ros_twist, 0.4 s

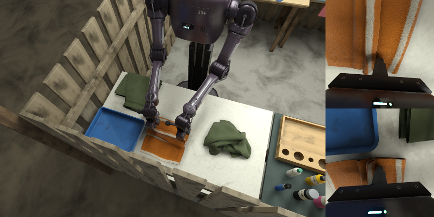R 558 -115 25, 0 0 -100, -100 1 0, 0. L 560 75 24, 0 0 -100, -100 0 0, 0. Base. Camera 951 209 1211, -39 -24 -89, -35 93 -9

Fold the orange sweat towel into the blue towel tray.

right_twist: {linear: {x: 0.022, y: -0.001, z: 0.032}, angular: {x: -0.01, y: -0.01, z: 0.00}}
right_gripper: {position: 0.013}
left_twist: {linear: {x: 0.021, y: 0.001, z: 0.033}, angular: {x: 0.00, y: 0.01, z: 0.00}}
left_gripper: {position: 0.013}
cmd_vel: {linear: {x: 0.000, y: 0.000}, angular: {z: 0.000}}
